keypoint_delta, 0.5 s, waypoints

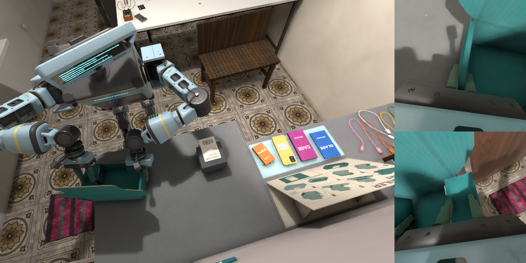R -505 774 208, 9 80 -59, -99 11 -1, 37. L -279 838 225, 3 83 -56, -100 1 -3, 9. Base. Camera 862, -4 87 49, 100 4 0

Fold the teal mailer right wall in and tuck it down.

R483505496524503505466502500 L501511500503500499494500499 B500500500
